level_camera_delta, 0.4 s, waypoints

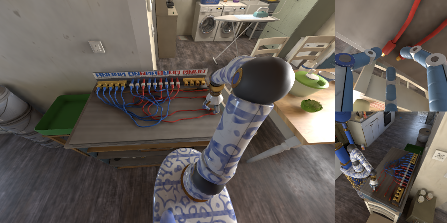R 296 574 454, 23 97 2, -21 3 98, 36, tips 0 -26 147, 23 13 147, -23 13 146. Base. Head -4 53. Camera 651, 0 80 60, 100 0 0

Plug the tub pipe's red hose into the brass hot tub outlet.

R504508502501497500501t500500500i500500500m500500500 B500499500 E500499
